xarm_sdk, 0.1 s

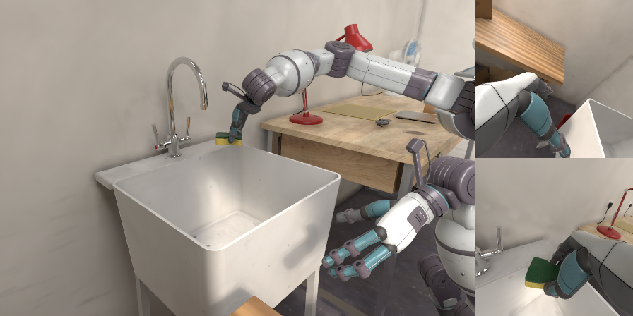R 905 -279 942, 34 -10 -93, -12 -99 7, 42, tips 22 21 154, 30 83 155, 6 85 155. L 689 304 897, 72 -40 -56, -40 -91 14, 119, tips 21 13 152, 30 -130 154, 6 -130 154. Camera 891 826 1267, 0 -94 -35, -100 0 0
right.set_servo_cartesian([904.7, -279.1, 942.2, 176.0, -20.4, -5.2])
right.set_gripper_position(303)
right.move_thumb(21.8, 21.4, 153.7)
right.move_index(29.8, 83.4, 154.7)
right.move_middle(6.2, 85.2, 155.3)
left.set_servo_cartesian([688.9, 304.5, 897.4, 166.5, -54.7, -12.6])
left.set_gripper_position(850)
left.move_thumb(21.4, 13.5, 151.9)
left.move_index(29.9, -129.6, 153.6)
left.move_middle(5.8, -130.1, 154.5)

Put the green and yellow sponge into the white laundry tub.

right.set_servo_cartesian([894.4, -271.3, 942.2, 175.8, -19.6, -6.1])
right.set_gripper_position(196)
right.move_thumb(22.0, 28.0, 153.4)
right.move_index(29.8, 80.9, 154.1)
right.move_middle(6.3, 81.2, 154.5)
left.set_servo_cartesian([689.0, 303.8, 897.3, 166.5, -54.7, -12.7])
left.move_thumb(21.3, 13.5, 151.9)
